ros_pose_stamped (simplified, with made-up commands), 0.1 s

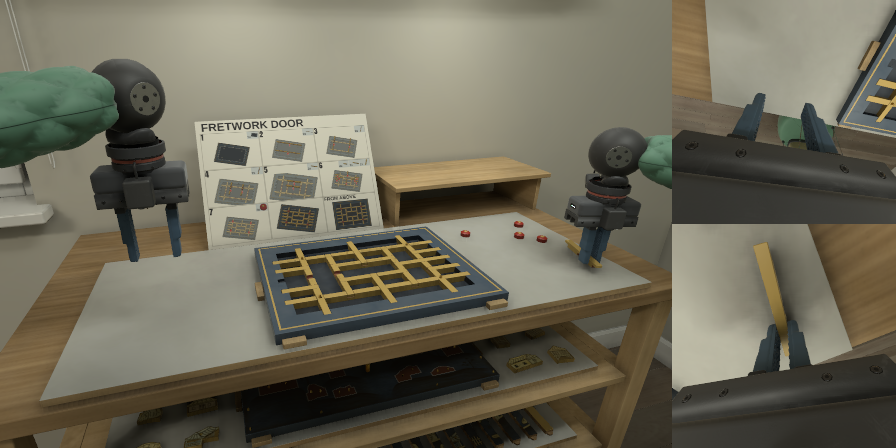R 621 -435 36, 0 0 -100, -29 -96 0, 11. L 645 350 156, 0 1 -100, -1 -100 -1, 45. Base. Camera 65 253 416, 88 -26 -39, -29 -96 -1
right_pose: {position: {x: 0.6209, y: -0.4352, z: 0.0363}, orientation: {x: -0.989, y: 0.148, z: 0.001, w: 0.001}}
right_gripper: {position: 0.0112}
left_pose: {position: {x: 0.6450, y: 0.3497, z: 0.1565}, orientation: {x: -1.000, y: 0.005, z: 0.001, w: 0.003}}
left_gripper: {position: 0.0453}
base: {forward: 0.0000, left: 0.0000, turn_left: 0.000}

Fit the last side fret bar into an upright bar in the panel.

right_pose: {position: {x: 0.6227, y: -0.4233, z: 0.0637}, orientation: {x: -0.993, y: 0.122, z: 0.001, w: 0.001}}
right_gripper: {position: 0.0003}
left_pose: {position: {x: 0.6446, y: 0.3495, z: 0.1568}, orientation: {x: -1.000, y: 0.005, z: 0.001, w: 0.003}}
